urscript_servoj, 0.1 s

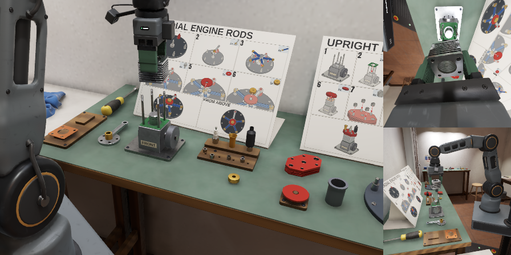R joints -26 9 96 -1 76 78, 437 181 231, 0 -1 -100, 79 61 -1, 58. Torso joints 462. Base. Camera -5 -469 488, 57 66 -48, 76 -65 2
servoj([-0.4518, 0.1540, 1.6720, -0.0100, 1.3194, 1.3633])
rq_move(98)
set_torso([0.462])
set_base([0.000, 0.000, 0.0000])

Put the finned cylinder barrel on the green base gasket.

servoj([-0.4665, 0.1754, 1.6961, -0.0094, 1.2757, 1.5528])
rq_move(117)
set_base([0.000, 0.000, -0.0002])
